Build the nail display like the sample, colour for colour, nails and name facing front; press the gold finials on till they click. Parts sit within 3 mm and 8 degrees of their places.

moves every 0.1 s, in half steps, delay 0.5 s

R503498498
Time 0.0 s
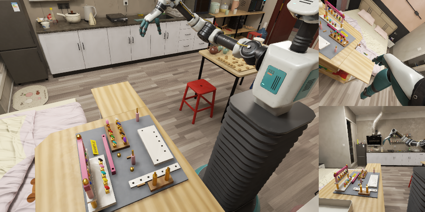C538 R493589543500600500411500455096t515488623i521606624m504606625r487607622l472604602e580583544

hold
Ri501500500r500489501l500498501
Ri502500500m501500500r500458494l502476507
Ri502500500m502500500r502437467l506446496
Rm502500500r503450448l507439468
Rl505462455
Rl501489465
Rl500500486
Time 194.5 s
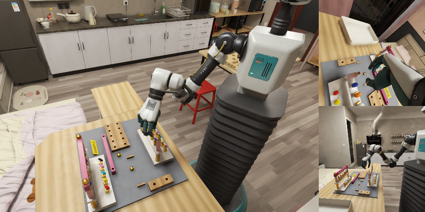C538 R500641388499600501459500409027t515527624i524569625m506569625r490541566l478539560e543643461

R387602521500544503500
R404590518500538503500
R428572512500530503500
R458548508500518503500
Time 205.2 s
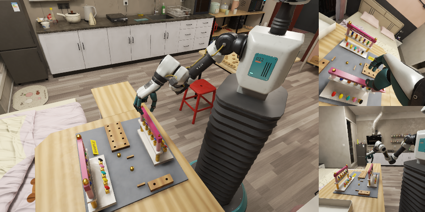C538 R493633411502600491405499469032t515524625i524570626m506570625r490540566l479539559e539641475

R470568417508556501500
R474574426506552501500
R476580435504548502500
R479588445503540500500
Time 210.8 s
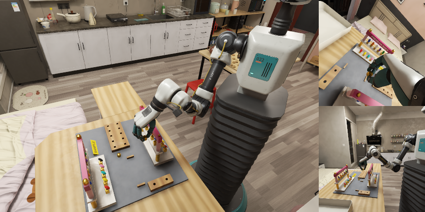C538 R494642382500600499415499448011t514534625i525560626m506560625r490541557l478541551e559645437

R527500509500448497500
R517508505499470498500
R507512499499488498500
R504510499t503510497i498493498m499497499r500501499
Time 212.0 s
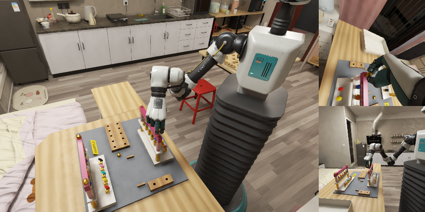C538 R508638387500600500495500400011t515534625i524560626m506560625r490543556l478542551e538640465

R503498498
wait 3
R502498499499500498500
R500502500495500497500
R501506502492500496500
R501508502489500496500t501510497i498491497
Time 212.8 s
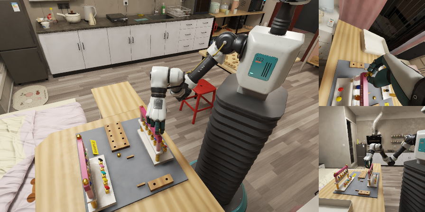C538 R508639387500600500495500400011t515534625i524560626m506560625r490543556l478542551e538640465

R501508502491500495500
R503508500
R504508499
R503504498
R502504499
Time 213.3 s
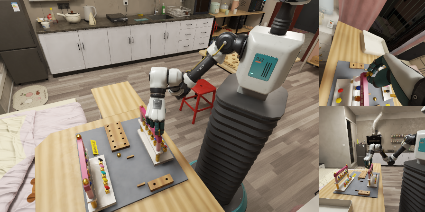C538 R508639387501600498495498400011t515534625i524560626m506560625r490543556l478542551e537639469

R502504499
R502508499
R502508499
R503506500
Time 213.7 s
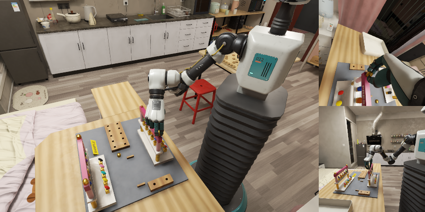C538 R508641387504600493495493400011t514534624i524560626m506560625r490543555l478542551e536639474

R504506499
R504508499
R503508498
R502506499
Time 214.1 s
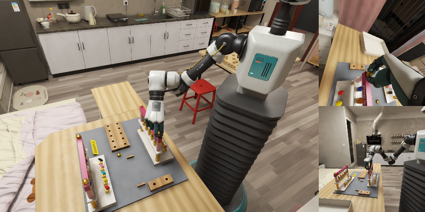C538 R508643387504600493495493400011t514534624i524560626m506560625r490543555l478542551e537639474

R502498499t502511497m500496499
Rt502512497i499491497
R502498499
Ri498491497
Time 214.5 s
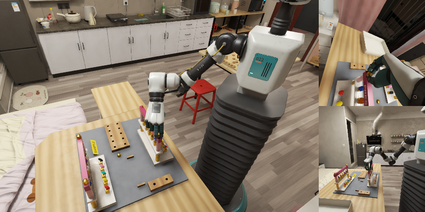C538 R508645387504600493495493400011t514534624i524560626m506560625r490543556l478542551e538640474

hold
hold
Rt502510497i499492498
Rt501504499i500497499m500499499
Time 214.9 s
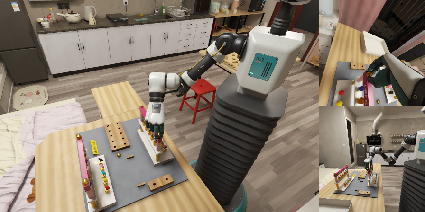C538 R508645387504600493495493400011t514534624i524560626m506559625r490543555l478542551e538640474

Rt500499500i500501500m500501500
Rt500497500i499503500m500503500
Rt500495500i499505500m500505500
Rt501488500i500511499m500512500r500500503l500500502
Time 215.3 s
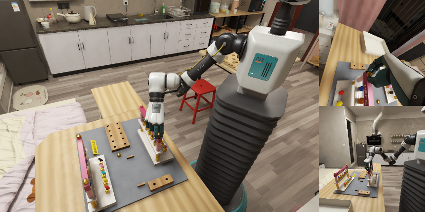C538 R508645387504600493495493400011t514534625i524560626m506559625r490543555l478542551e538640474

Rt501488499i500509499m500508500r500499504l500499503
Rt501489499i500505499r500498507l501498506
Rt501493499m501500500r500499504
Rt501496500i500499500l500500503
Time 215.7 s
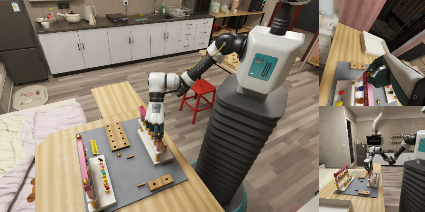C538 R508645387504600493495493400014t514533625i524562626m506561625r490543555l478542551e538640475

Rt501499500r500500502l500500502
Rt500501501
Rt500502501r500500502
Rt500503501r500500502l500500501
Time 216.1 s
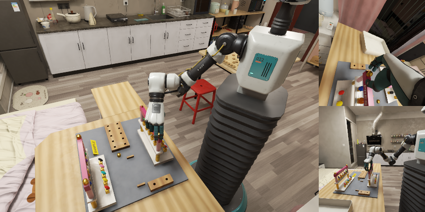C538 R508645387504600493495493400034t515521624i524571625m506570625r490541560l478540554e538640474

Rt500504500
Rt500504500
R502498499r500499501
R502488499t500502500l501499501
R502472499t500502500
R503450498t500501500
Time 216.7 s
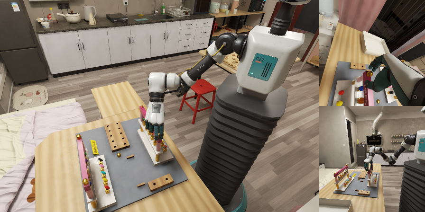C538 R508645387504600493495493400035t515520624i524570625m507570625r490541565l478540559e538640474

R503436498t500499500
R495450491t500499500
R485480478501498502500
R464522452502494503500
R446552428504492502500
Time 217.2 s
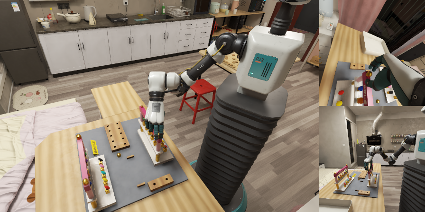C538 R508644387504600493495493400032t515524624i524570625m507570625r490540566l479539560e537639474

R437574415507490502500
R433584413505490503500
R436588416504492505500
R443590428504494505500
